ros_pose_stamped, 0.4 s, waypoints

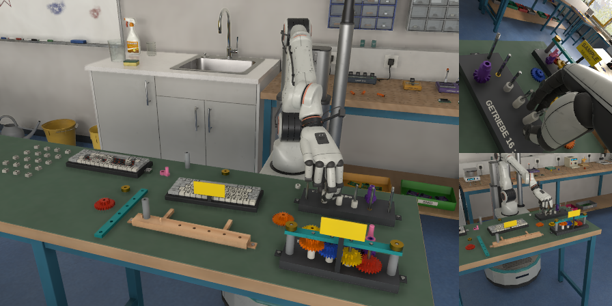R 477 177 908, 3 1 -100, 86 51 4, 27, tips 21 42 177, 33 90 178, 9 91 178, -14 58 90, -30 55 83. Base. Camera 1560 249 1513, -86 -30 -41, -32 95 0
pose: {position: {x: 0.4770, y: 0.1770, z: 0.9083}, orientation: {x: 0.497, y: 0.868, z: 0.014, w: 0.012}}
gripper: {position: 0.0270}
thumb: {thumb_x: 0.0208, thumb_y: 0.0423, thumb_z: 0.1766}
index: {index_x: 0.0335, index_y: 0.0901, index_z: 0.1781}
middle: {middle_x: 0.0089, middle_y: 0.0910, middle_z: 0.1778}
ring: {ring_x: -0.0140, ring_y: 0.0576, ring_z: 0.0899}
little: {little_x: -0.0304, little_y: 0.0554, little_z: 0.0832}
base: {forward: 0.0000, left: 0.0000, turn_left: 0.000}

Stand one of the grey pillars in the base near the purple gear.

pose: {position: {x: 0.4827, y: 0.1621, z: 0.9703}, orientation: {x: 0.501, y: 0.865, z: 0.015, w: 0.013}}
gripper: {position: 0.0272}
thumb: {thumb_x: 0.0209, thumb_y: 0.0421, thumb_z: 0.1767}
index: {index_x: 0.0335, index_y: 0.0904, index_z: 0.1781}
middle: {middle_x: 0.0088, middle_y: 0.0911, middle_z: 0.1778}
ring: {ring_x: -0.0140, ring_y: 0.0576, ring_z: 0.0929}
little: {little_x: -0.0299, little_y: 0.0555, little_z: 0.0838}
base: {forward: -0.0001, left: -0.0002, turn_left: 0.000}
